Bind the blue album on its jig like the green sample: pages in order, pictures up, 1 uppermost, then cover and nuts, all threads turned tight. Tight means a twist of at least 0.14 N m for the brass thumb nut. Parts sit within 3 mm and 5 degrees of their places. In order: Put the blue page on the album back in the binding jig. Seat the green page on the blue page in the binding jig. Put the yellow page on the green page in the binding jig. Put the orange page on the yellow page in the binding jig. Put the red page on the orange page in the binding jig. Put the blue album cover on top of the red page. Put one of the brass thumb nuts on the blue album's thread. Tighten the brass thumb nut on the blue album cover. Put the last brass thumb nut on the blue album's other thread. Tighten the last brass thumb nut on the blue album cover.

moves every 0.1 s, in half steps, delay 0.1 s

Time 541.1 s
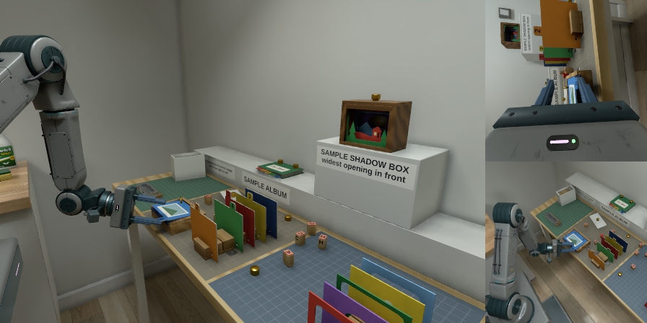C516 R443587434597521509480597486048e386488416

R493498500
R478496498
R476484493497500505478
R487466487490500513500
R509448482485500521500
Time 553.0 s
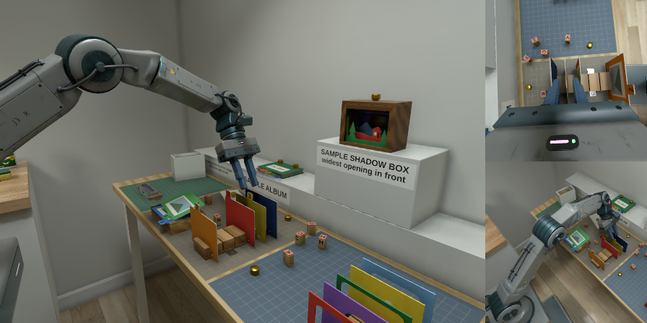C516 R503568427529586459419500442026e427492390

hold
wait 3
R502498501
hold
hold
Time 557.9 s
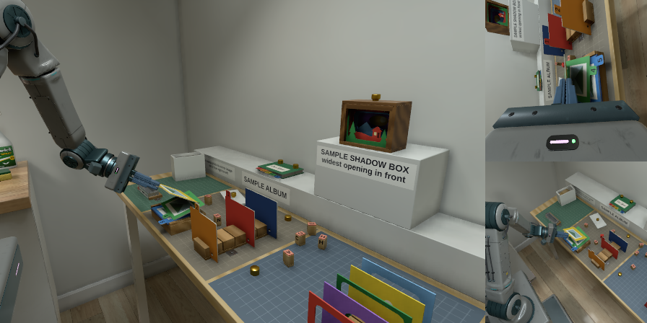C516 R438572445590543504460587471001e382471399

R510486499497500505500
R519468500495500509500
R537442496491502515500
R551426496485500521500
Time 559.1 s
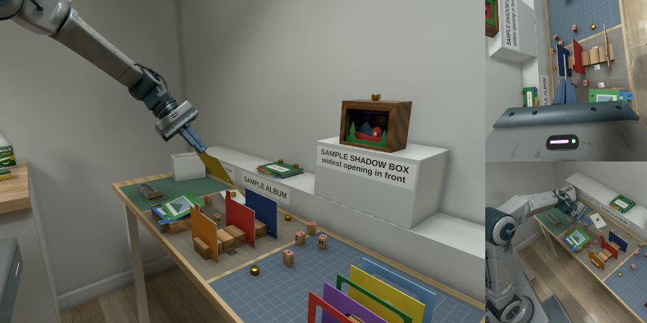C516 R475544436564575483429549450001e394463378

R594512472477500531500
R584534473476500532500
R570560477476500532500
R560574478477498531500
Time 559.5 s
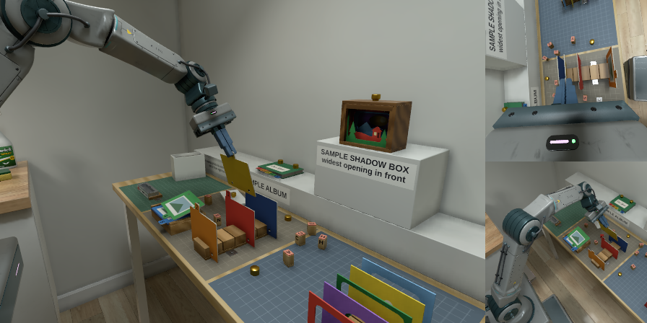C516 R494548431545584470420523444001e410473383

R547576484480498525500
R538568488484500519500
R520554493491500511500
R509540496495500504500
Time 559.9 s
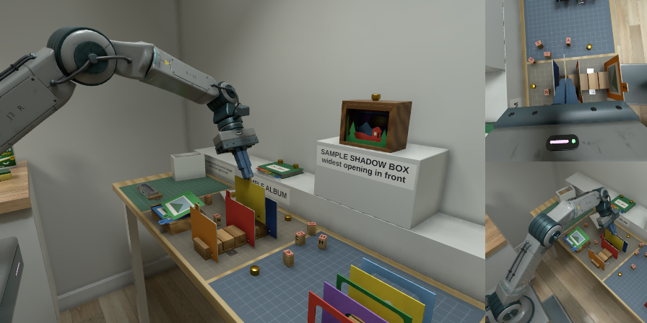C516 R503563427530586459418501442001e425489390

R501520498
hold
hold
hold
hold
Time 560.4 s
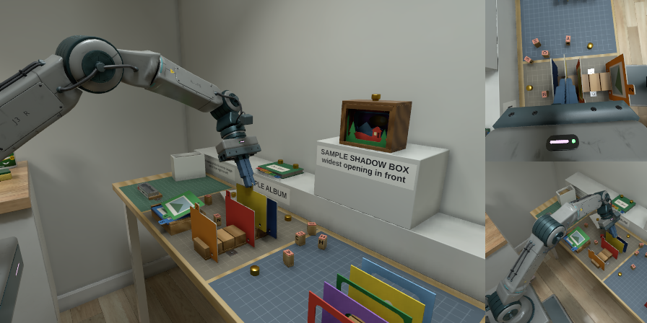C516 R504567427529586458418500442001e427492391

R497502498
R494504499
R497508498
R498508499
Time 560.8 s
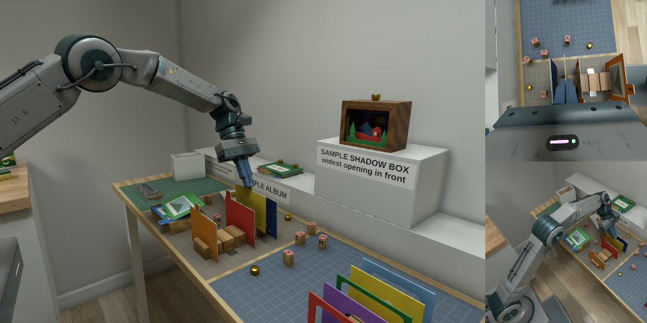C516 R503567427530586458418500442001e427492391

hold
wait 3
R502506501
hold
hold
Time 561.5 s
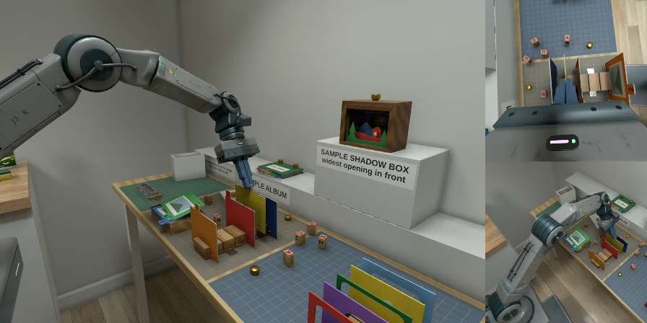C516 R503568427530586458418500442001e427492391

R502504501
hold
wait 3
R502504501
hold
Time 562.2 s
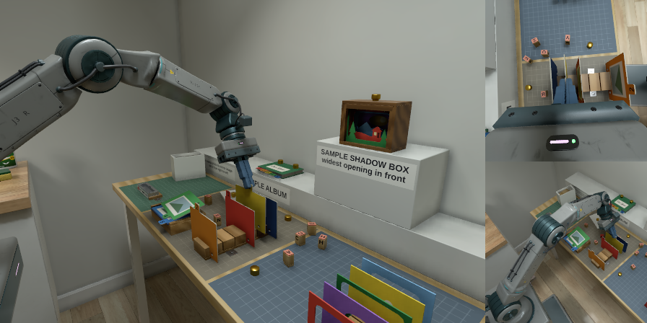C516 R503568427529586458418500442001e427492391

hold
R502504501
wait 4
R502504501
R503504502
hold
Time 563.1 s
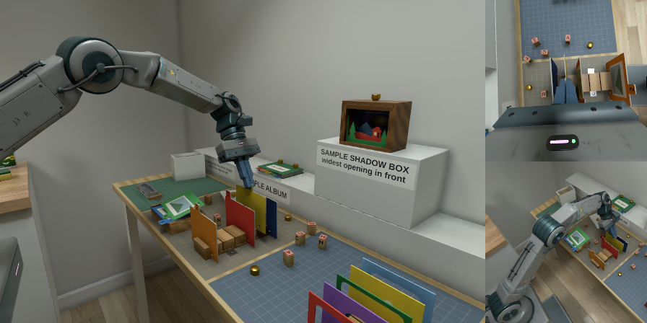C516 R503568427529586458418500442001e427493392

hold
hold
hold
R500502500
R500504500
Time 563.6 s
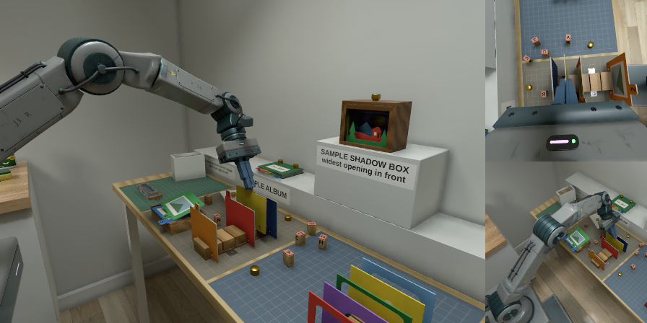C516 R504568427529586458418499442001e428493392

R500506500
R500506500
hold
R500502500
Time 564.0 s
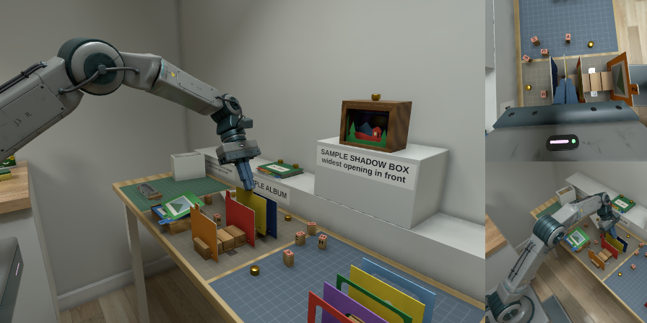C516 R503569427529586458418500442001e428493392

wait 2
R500504500
R500510500
R500518500
R500520500
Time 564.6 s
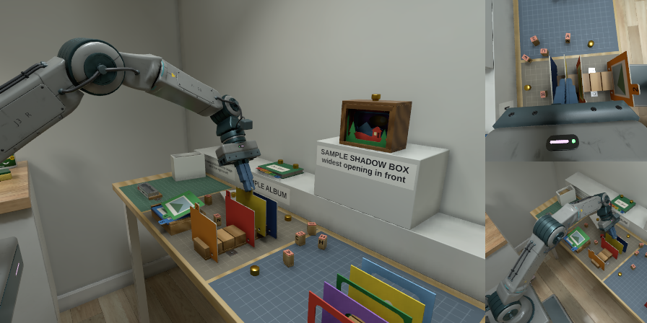C516 R503570427529586458418500442001e428493392

R500518500
R501512498500500500525
R501508498
hold
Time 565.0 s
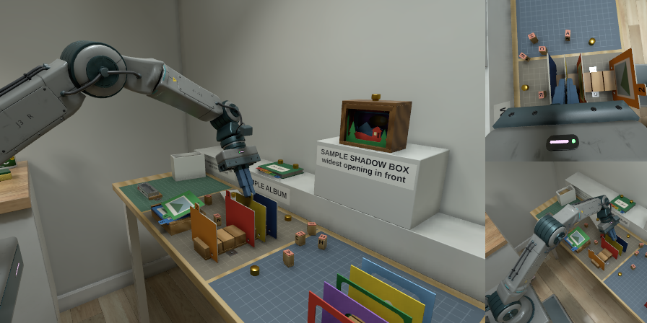C516 R503574427529586458418500442019e428495392

R500500500
hold
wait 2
R500482500
R497462501502500501500
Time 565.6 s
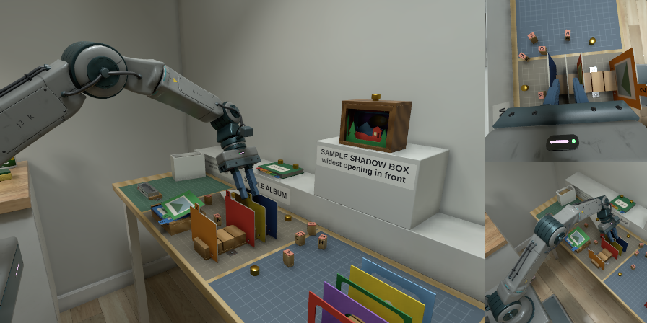C516 R503575427529586458418500442026e428495393

R488446504505508499500
R476444509511518497530
R453458516520536498500
R433476523528550496500
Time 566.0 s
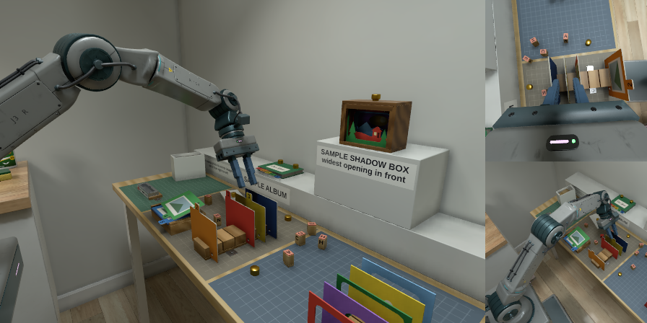C516 R501565428528587460415503447041e426491391

R421492527531556495500
R418502528531558495500
R418508528533558496500
R418508528534558494500
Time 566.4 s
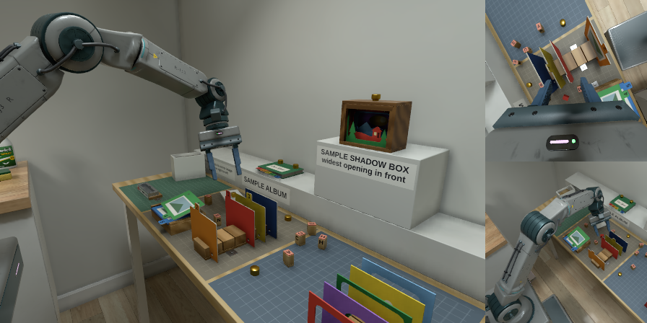C516 R486563433518594470402514483056e419482388

R418508528534558494500
R419508526534560494500
R421510527533558496500
R419514526533558496500
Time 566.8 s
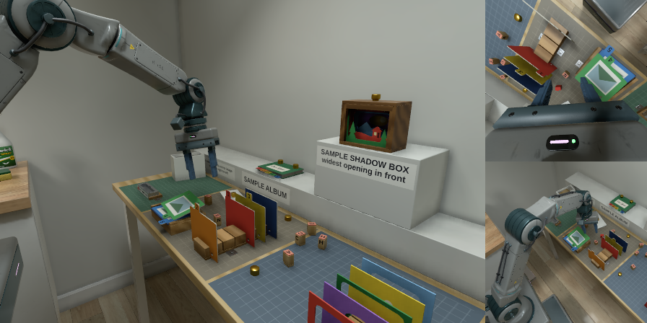C516 R469565439514598487405517528056e410473384

R424526527533558496500
R430538523532558493500
R437550520531556495500
R443554517531552495500
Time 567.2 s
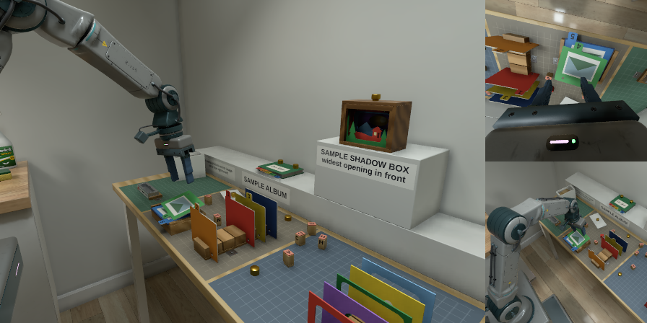C516 R455569444516599502422511562056e400467381

R460544513523540497500
R473528510515526498500
R488514504
R496504500503504499500
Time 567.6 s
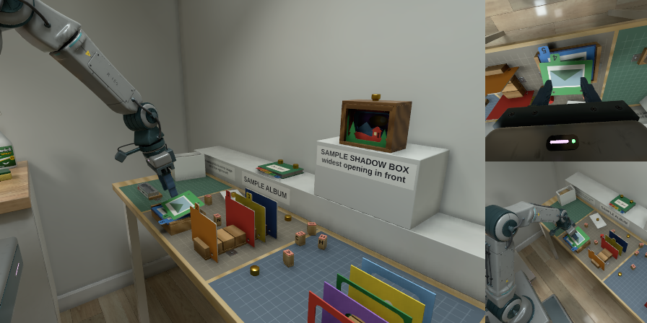C516 R445579448522596515448499585056e394466384

hold
hold
hold
R502510501
R502520501
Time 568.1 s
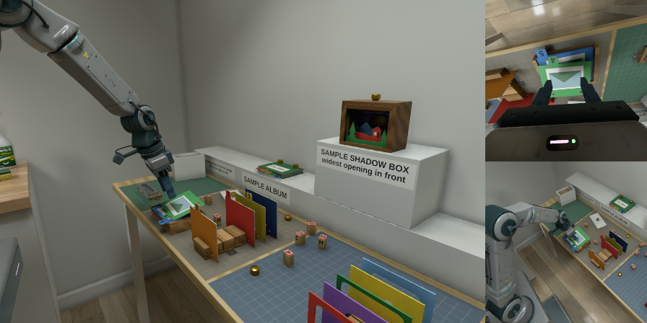C516 R444580448523596516450498586056e393466384

R504536500
R504544500497500501500
R506542501
R505530503
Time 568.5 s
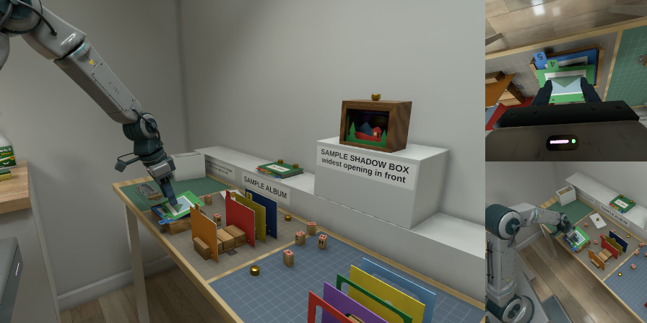C516 R445586448522596515450498586056e395468388

R504520500
R502514501
R502508501
hold
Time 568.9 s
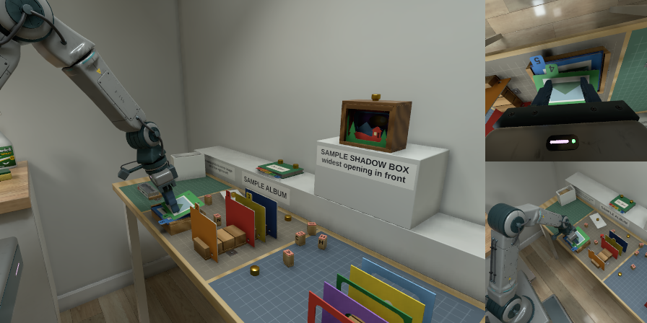C516 R446591448522596515450498586056e397471391

hold
R500502500
R502504501
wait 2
R500504500500498500500
R496504500500496500500
R494506499500494500500
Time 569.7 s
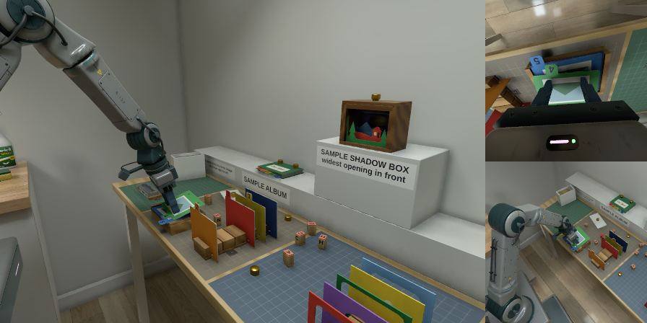C516 R446591449522596515450498586056e398471391

R489506498498494499500
R489506498498494499500
R488506497497494501500
R489506498499494502500
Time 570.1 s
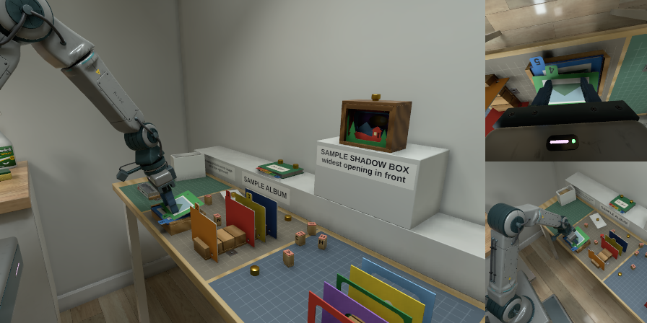C516 R444592448523596515446500584056e397471391

R490506497499494502500
R490506497
R492506498499496502500
R494504499
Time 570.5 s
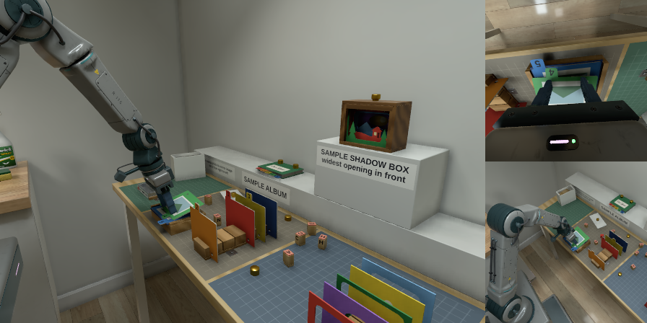C516 R443592448522596515443500582056e397470390

hold
R497504501500500500500
Re507502497
hold
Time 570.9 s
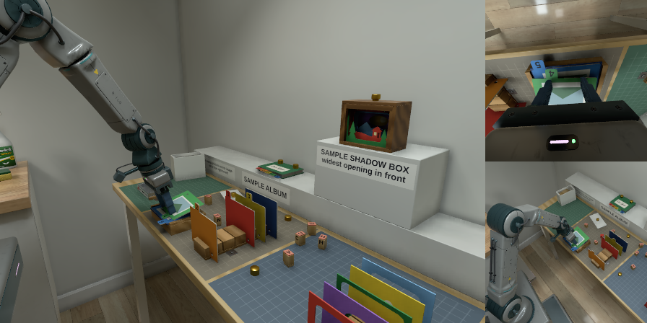C516 R442592448522596515441501581056e397470390

hold
R495486497
R491470495500496500540
R495460497497480498540
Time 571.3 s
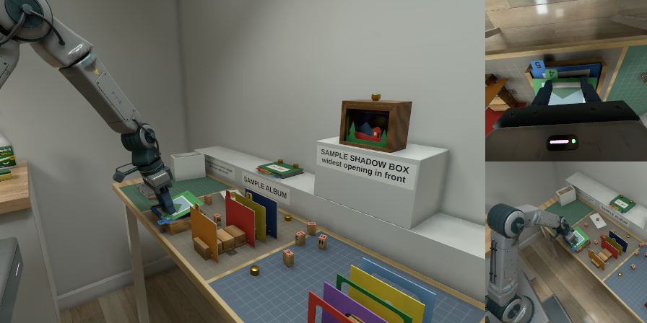C516 R442592448522596515441501581056e397470389

R499464502491460495540
R506476506486446492516
R509484508486438489500
R511490509486436489500
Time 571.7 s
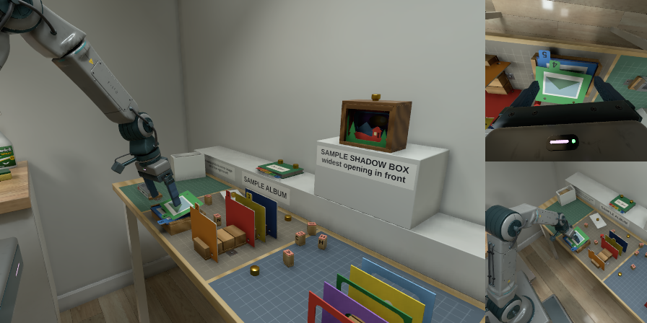C516 R441584448521597515424507564110e397467384

R512492507486436489500
R512492507486436489500
R511490509486434489500
R511490509486434489500
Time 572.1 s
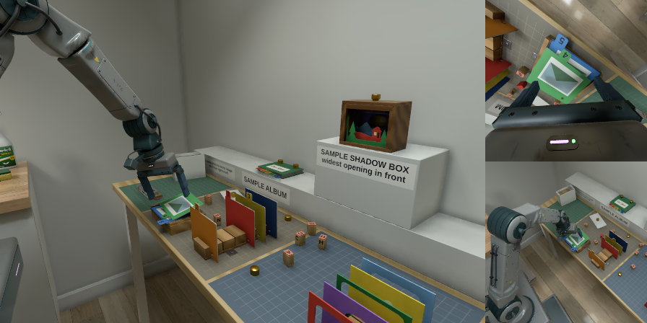C516 R444582450522596515404519523110e401468382

R511492509485436491500
R511492509485436491500
R509492508487438490500
R509492505489448491500
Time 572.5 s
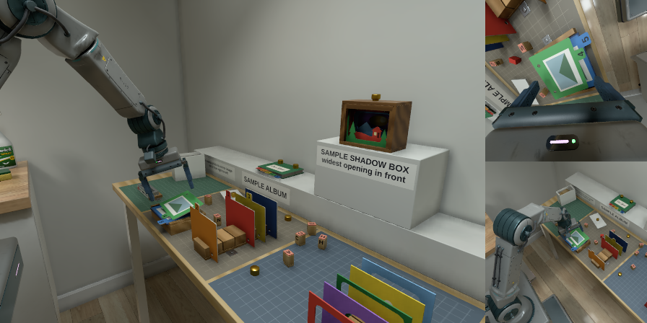C516 R446581451522597514406525475110e406469380

R505494503492464493500
R503498502497480498500
hold
R500500500500500500500
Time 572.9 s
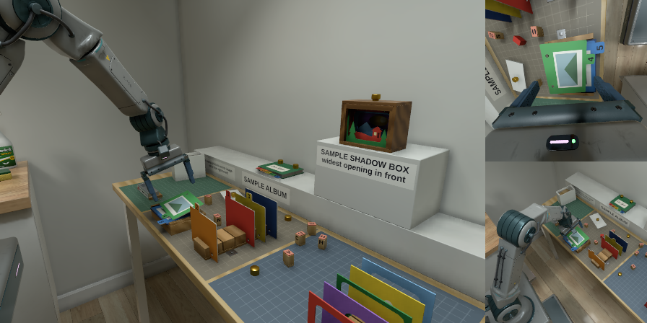C516 R447579452522596515419527448110e408470379

hold
hold
hold
R504508500
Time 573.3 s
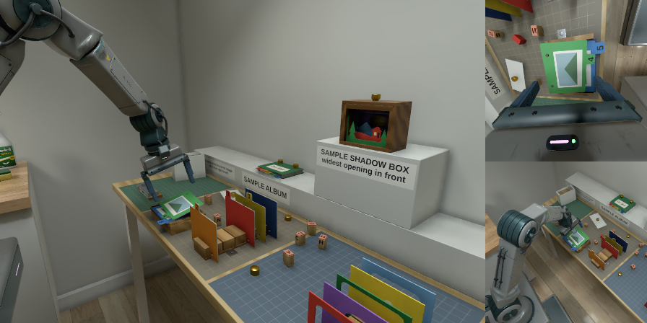C516 R447579452522596515419527448110e408470379

R506520501498502503500
R510532503495502504500
R513538505495502504500
R510534503496502502500
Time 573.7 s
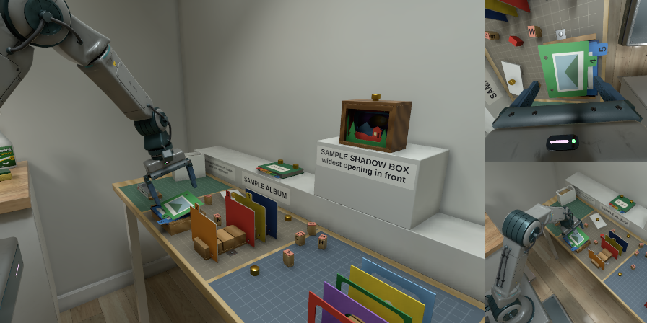C516 R449584453520597512418524449110e410472381

R508526502
R504518500499502502500
R502516501
R502512501
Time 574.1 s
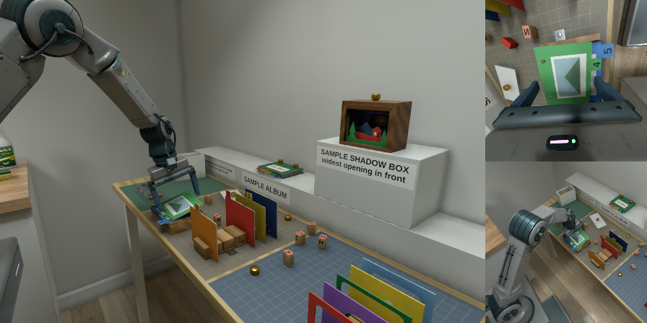C516 R450589453519598511416522450110e414476384

R502510501
R502506501
hold
hold
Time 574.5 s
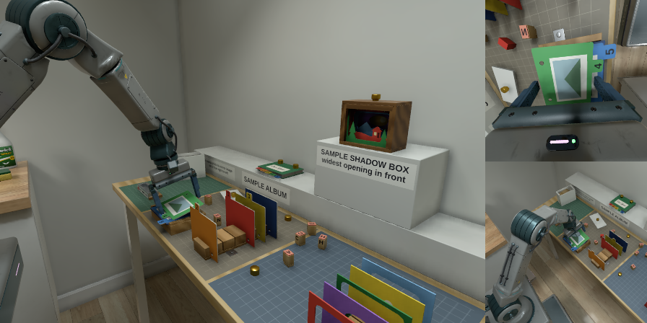C516 R451591454519598511416522450110e414477385

R500502500
R500504500
hold
hold
R500502500
R500500500501500498485
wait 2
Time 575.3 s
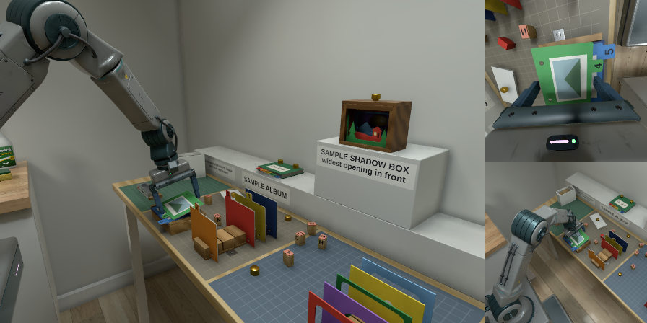C516 R451591454519598511416522450099e415477385

hold
R502500501500500500494
hold
R500500500
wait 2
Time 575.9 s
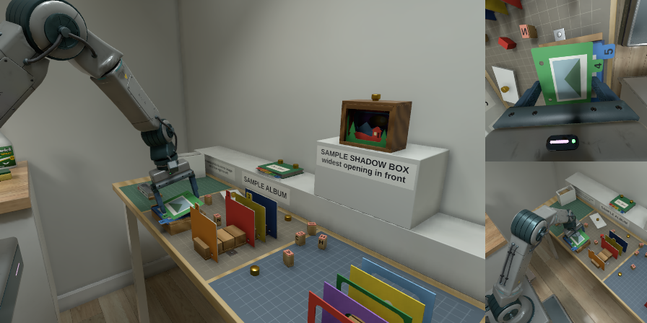C516 R451591454519598511417522450099e414477385

hold
R500494500498500503500
R497488498493498508500
R492486498490496513500
R486492496488494516500
